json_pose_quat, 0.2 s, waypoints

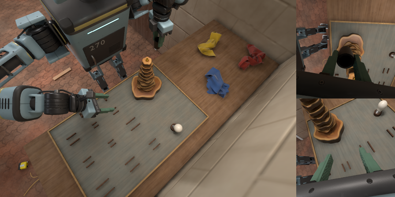R 423 -194 205, 17 68 -71, 97 -24 0, 62. L 357 151 313, -1 0 -100, 98 -18 0, 35. Base. Camera 706 -228 794, -29 29 -91, 64 76 4
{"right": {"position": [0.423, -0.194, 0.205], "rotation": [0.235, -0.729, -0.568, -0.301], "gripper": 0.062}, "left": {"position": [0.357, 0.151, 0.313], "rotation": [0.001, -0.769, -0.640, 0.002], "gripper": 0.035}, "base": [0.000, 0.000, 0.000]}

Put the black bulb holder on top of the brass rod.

{"right": {"position": [0.423, -0.194, 0.204]}, "left": {"position": [0.365, 0.118, 0.346], "rotation": [0.001, -0.763, -0.646, 0.002], "gripper": 0.000}}
